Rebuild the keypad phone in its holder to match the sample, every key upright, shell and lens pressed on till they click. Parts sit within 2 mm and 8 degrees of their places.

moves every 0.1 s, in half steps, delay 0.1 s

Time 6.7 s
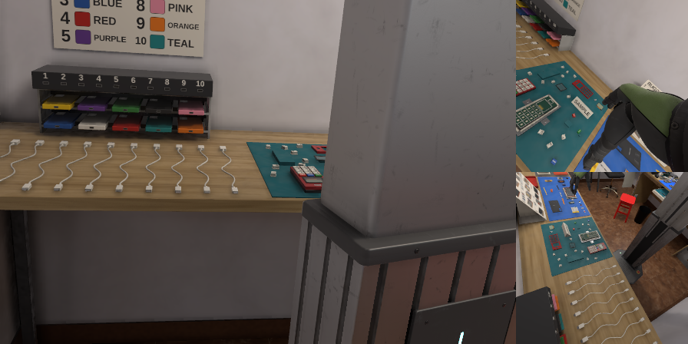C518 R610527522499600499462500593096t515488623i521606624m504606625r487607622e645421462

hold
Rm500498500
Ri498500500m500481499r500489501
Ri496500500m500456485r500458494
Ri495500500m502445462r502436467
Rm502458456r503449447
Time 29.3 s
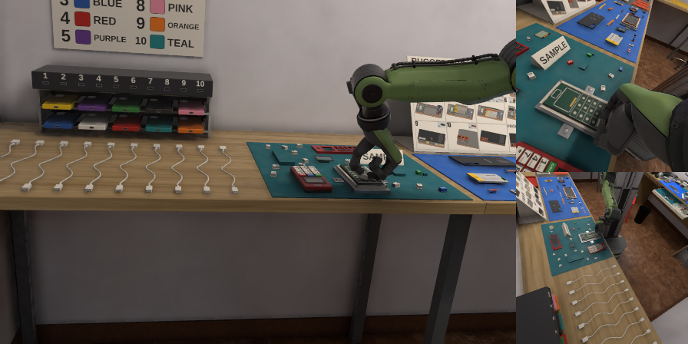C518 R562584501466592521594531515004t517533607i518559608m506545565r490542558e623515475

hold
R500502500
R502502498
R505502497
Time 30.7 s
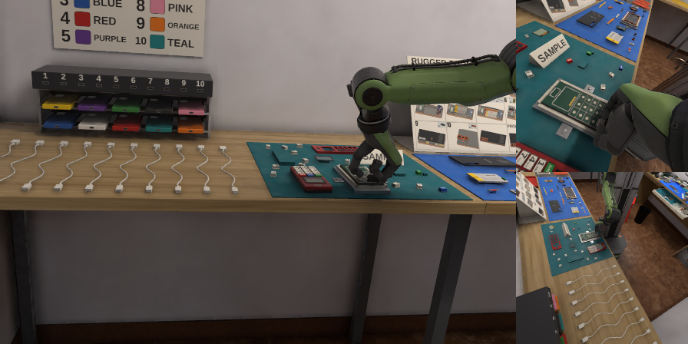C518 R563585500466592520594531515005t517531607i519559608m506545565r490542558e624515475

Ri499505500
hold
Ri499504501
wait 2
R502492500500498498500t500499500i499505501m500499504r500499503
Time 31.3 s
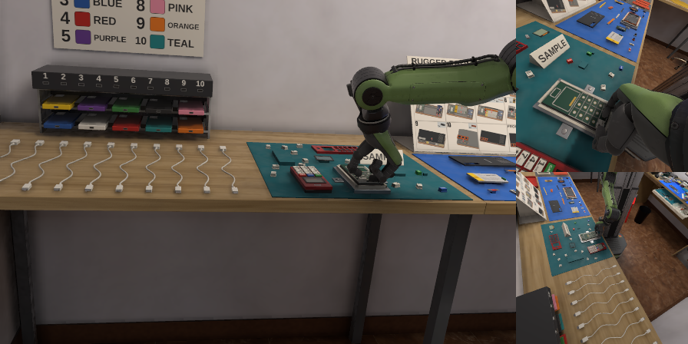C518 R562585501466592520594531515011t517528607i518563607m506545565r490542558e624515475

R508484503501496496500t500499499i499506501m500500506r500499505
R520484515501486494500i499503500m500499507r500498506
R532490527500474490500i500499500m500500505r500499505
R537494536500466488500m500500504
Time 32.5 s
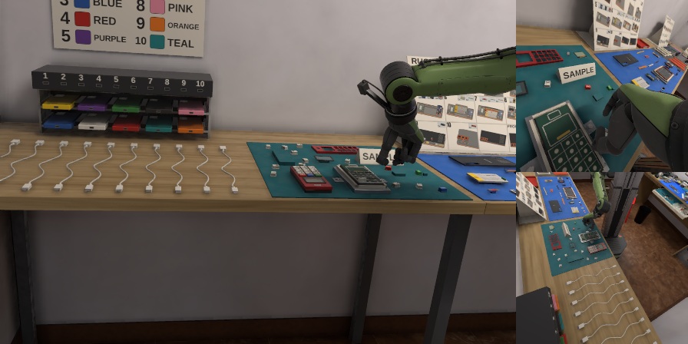C518 R582580516481598505576512564013t517527606i517567608m506544574r490540566e641510488

R534498529500466486500
R532498529500466486500
R530498529500468488500
R528498526500468488500
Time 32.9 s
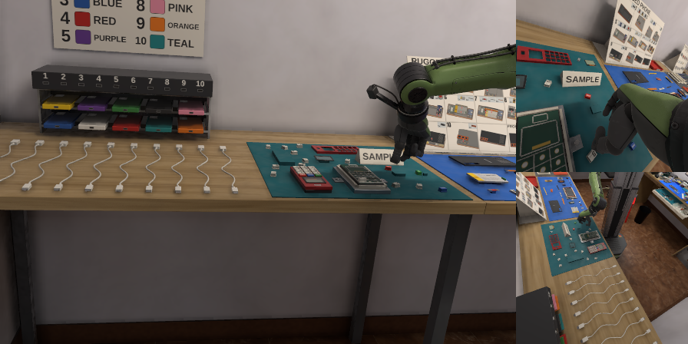C518 R589580523491600500558505581013t517527606i517567608m506544574r490540566e648507493

R528496526500466486500
R528498526500466486500
R530500529500466486500
R530500527500466486500
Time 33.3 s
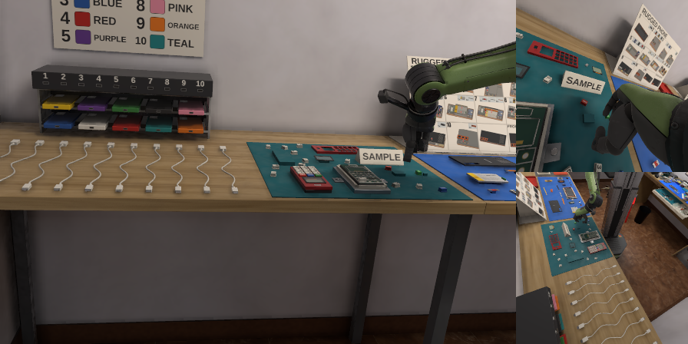C518 R596580529501600499536501593013t517527606i517567608m506544574r490540566e654502498

R531496525500466486500
R529496525500468486500
R524496526500468486500
R523498524500470488500
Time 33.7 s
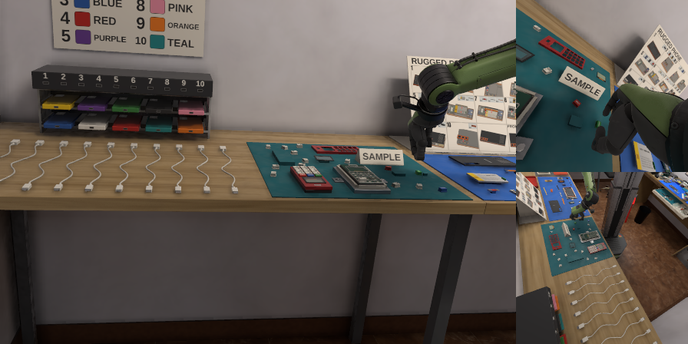C518 R603579535512599500512498599013t517527606i517567608m506544574r490540566e659496503

R522498517500476490500
R515500510501486494500
hold
R500500500500500498500
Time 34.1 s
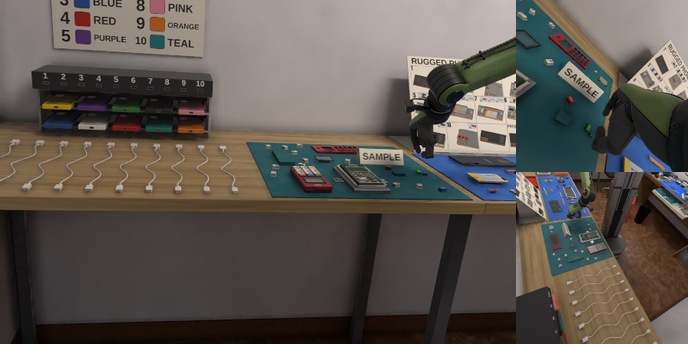C518 R608579539519598503494498600013t517527606i517567608m506544574r490540566e662492506

hold
hold
hold
R500508500e502508500
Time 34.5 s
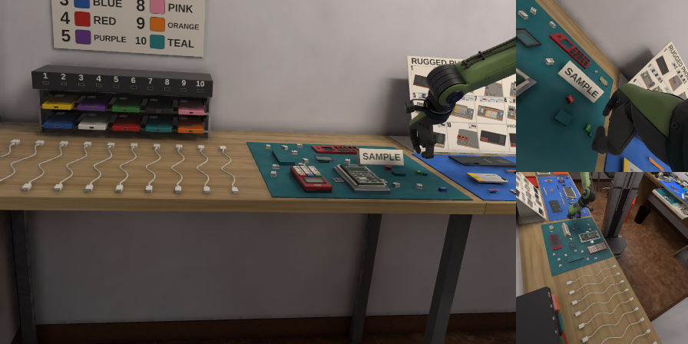C518 R608579539520598503494498600013t517527606i517567608m506544574r490540566e662492506

R500522500e502522500
R500532500e502532500
R500528500e502528500
R500514498e502514500
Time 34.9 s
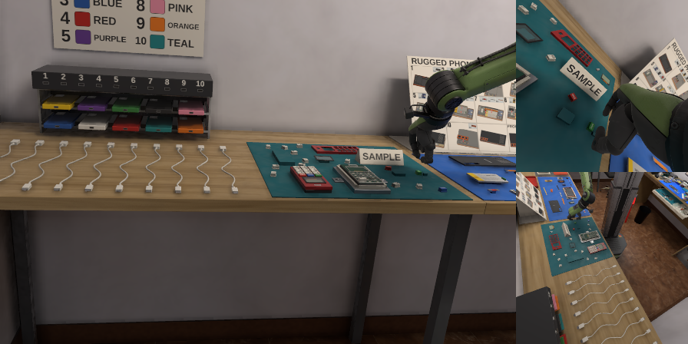C518 R608583539519598503494498600013t517527606i517567608m506544574r490540566e662496506

hold
hold
hold
hold
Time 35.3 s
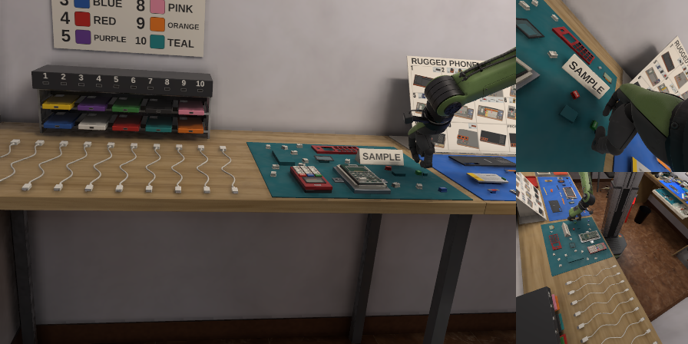C518 R608585539520598503494498600013t517527606i517567608m506544574r490540566e662498506

hold
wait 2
R500516500498500500500
R500530502496500501500
R500526502496500501500
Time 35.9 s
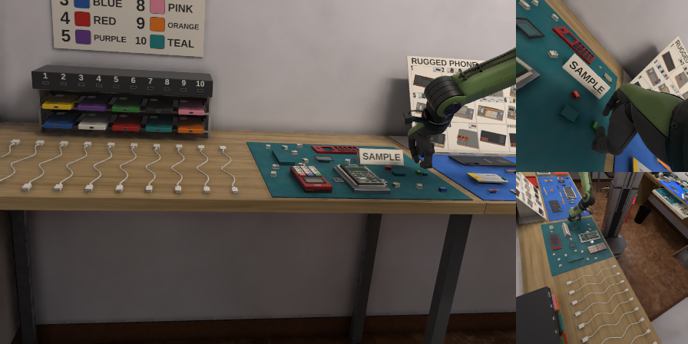C518 R608586539520598502494499600013t517527606i517567608m506544574r490540566e662499505

R500516502498500500500
R500508500
hold
hold
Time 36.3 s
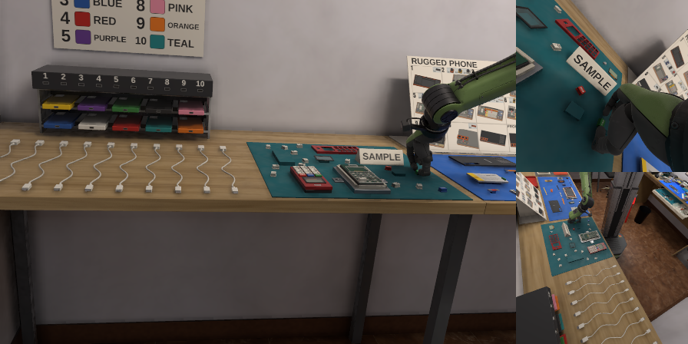C518 R608590539519598500494501600013t517527606i517567608m506544574r490540566e660501504

Rt500504500i500495500
Ri501495500
Rt500504500i501494499
Ri501494499
Rt500502500i500495500
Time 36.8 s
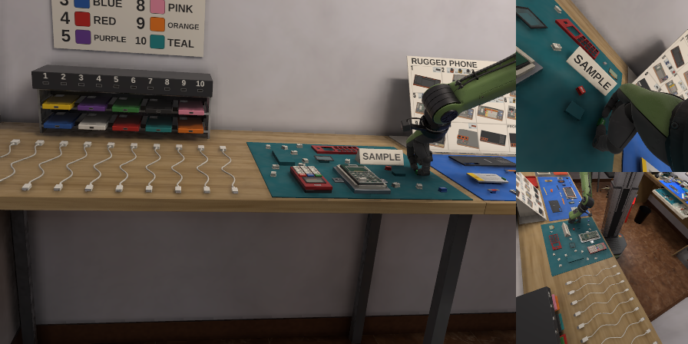C518 R608590539519598500494501600007t517531606i518562608m506543574r490540566e660501504

Rt500502500i500495500
Rt500501500i500499500
Rt500501499i500498498r500500499
Rt501502498i501497497m500500497r500500497
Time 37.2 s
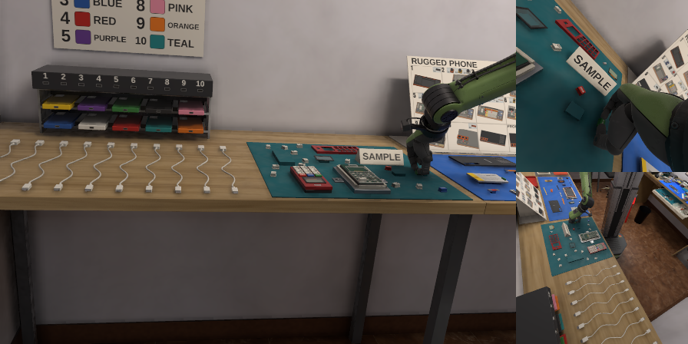C518 R608590539519598500494501600004t517532607i518559608m506543574r490540566e660501504

hold
Rt500503498i501495498m500500497r500500497
Rt500503499m500500497r500500497
Rm500500497
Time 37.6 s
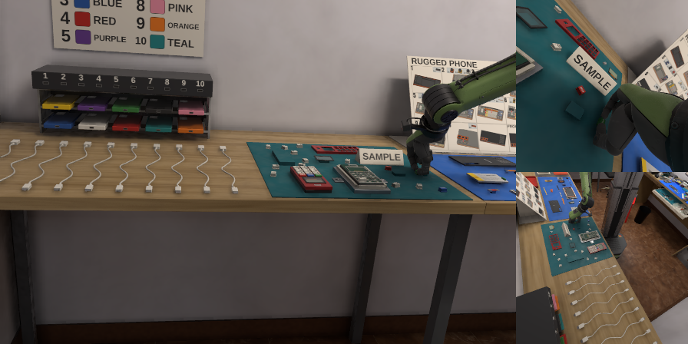C518 R608590539519598500494501600003t518533606i519559608m506544571r490540562e660501504

R500498500m500500497r500500497
R500490498500496500500
R501482496500488500500m500500497r500501498
R500482490498478502500
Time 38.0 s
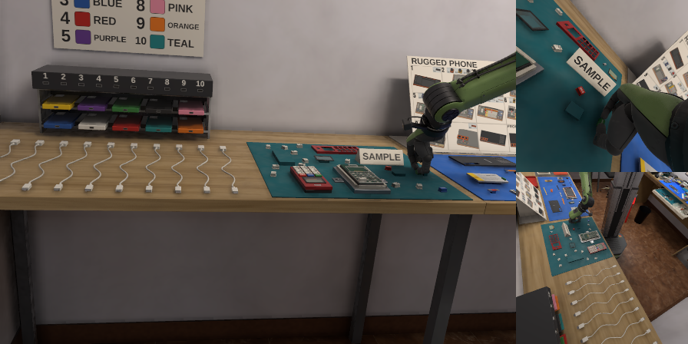C518 R608588539519598501490501599003t518533607i519558608m506544567r490541559e662499505

R497488481493468503500
R495492477491464503500m500501499r500501499
R495492477491464503500
R495494477491464505500
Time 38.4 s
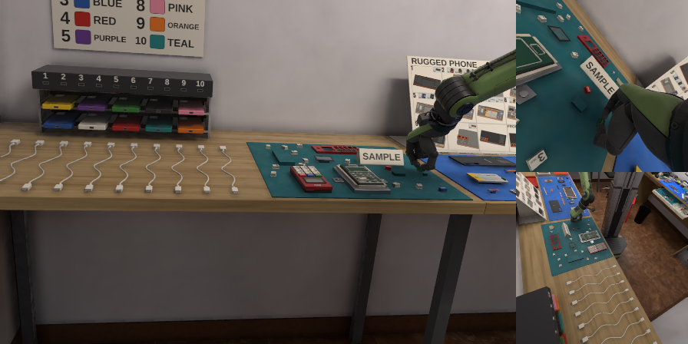C518 R607586535517598501469505595003t518533607i519558608m506544565r490542558e666495507

R496494475491464505500
R498492475491462503500
R498492475493462503500
R495492477493464503500
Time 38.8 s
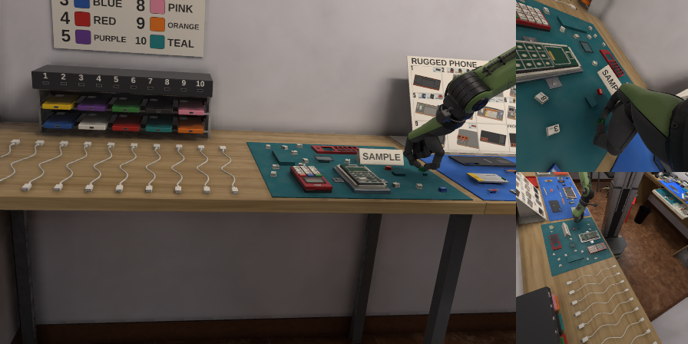C518 R606585530515599500443509582004t518533607i519558608m506545565r490542557e670489511

R497494477493464503500
R497492477493464505500
R498492475493464505500
R498492475493462503500
